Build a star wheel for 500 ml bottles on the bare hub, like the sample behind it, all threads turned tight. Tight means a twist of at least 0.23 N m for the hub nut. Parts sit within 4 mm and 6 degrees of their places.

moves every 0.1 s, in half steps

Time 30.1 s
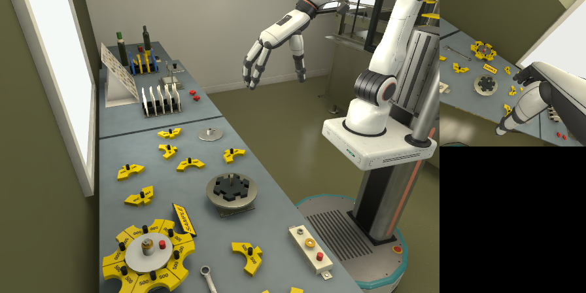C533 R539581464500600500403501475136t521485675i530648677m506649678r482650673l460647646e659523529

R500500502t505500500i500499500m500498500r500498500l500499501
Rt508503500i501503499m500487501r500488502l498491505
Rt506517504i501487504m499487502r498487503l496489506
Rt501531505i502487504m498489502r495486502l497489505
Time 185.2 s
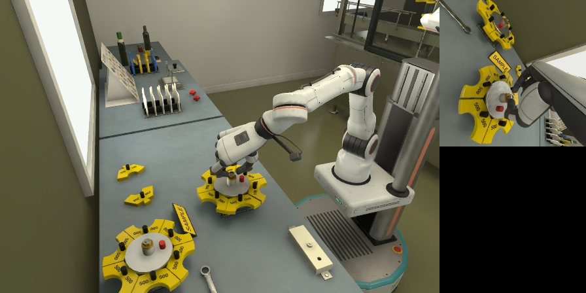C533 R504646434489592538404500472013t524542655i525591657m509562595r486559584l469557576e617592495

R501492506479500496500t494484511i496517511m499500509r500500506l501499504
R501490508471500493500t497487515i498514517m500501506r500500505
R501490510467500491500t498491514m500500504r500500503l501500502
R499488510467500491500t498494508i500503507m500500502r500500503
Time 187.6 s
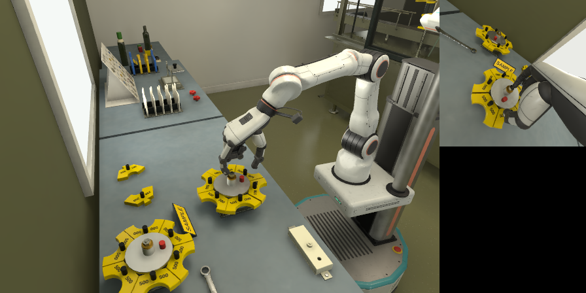C533 R513644439500600500404500472046t518523673i521618674m509562605r486557594l470556585e630586511

R515500508i501487499
R517500504i502487499
R516500498
R515502494i503493500
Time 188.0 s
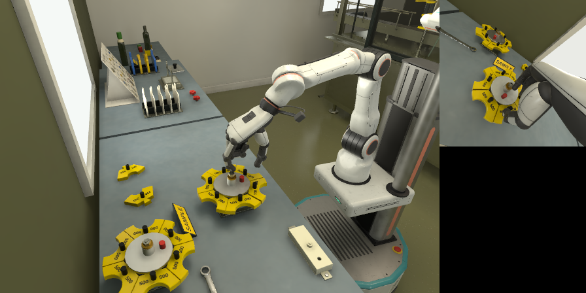C533 R515643440500600500404500472039t521523673i521605673m509562605r486557594l470556585e632585513

R513502491i502498500
R511500487t499500500i502502501
R508498485t501500500i501504501
R505498487i500506501
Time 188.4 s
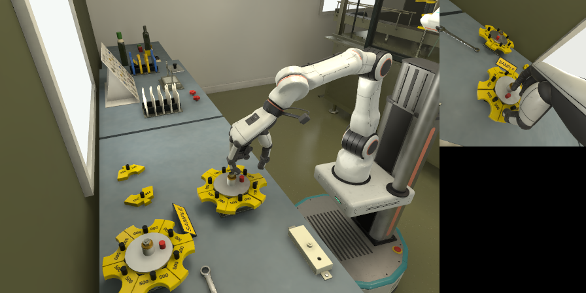C533 R518644438500600500404500472039t520523673i523604674m509562605r486557594l470556585e632585512

R503498490t500499500i499506501
R499498488t498500500i498507501
R495498488i498508501
R491498491t500500501i499509501
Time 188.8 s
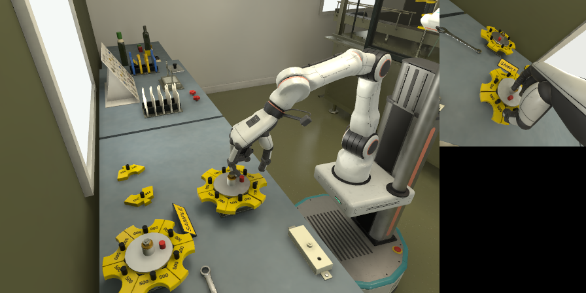C533 R518644435500600500404500472039t520523673i522605674m509562605r486557594l470556585e631585511

R489498495i499510501
R488498501t500499500i499509500
R488498505t499500500i498506500
R487500509
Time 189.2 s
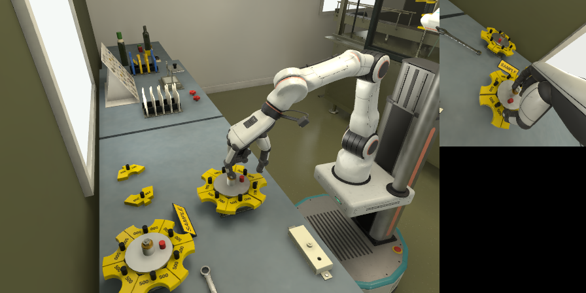C533 R516644433500600500404500471044t520522673i522613675m509562605r486557594l470556585e629586510

R487500513
R490500515i498502500
R492500519t499501500i499498500
R496500521t502500500i499496500
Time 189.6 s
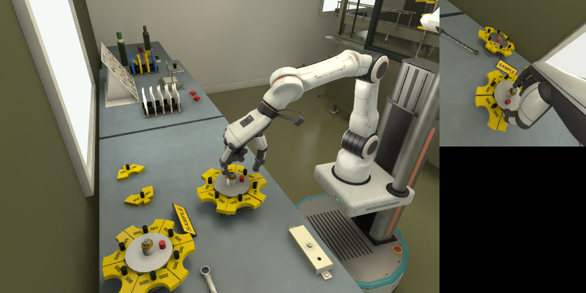C533 R513644435500600500404500471046t519522673i521618675m509562605r486557594l470556585e628586510

R500498520i499494500
R504498518i500492499
R508500517i500491499
R512500515i501490499
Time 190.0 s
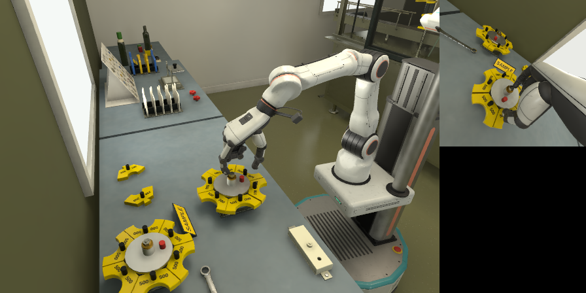C533 R513644439500600500404500471046t521523673i519617674m509562605r486557594l470556585e630586511

R513500511t501499500i502489500
R515500505i503489500
R516502500
R518502496i503493499
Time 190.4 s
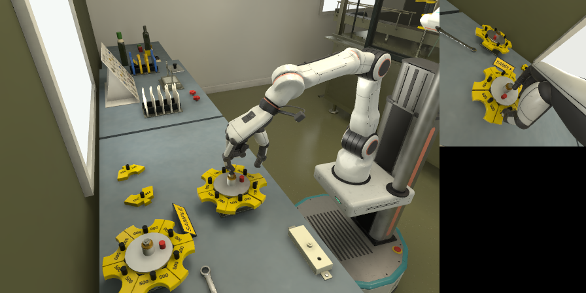C533 R515643440499600500404499472042t522522673i520609674m509562605r486557594l470556585e632585513

R515504492t499501500
R513504487i502500500
R508502485t496501500i501503501
R505500487t498500500i500504501
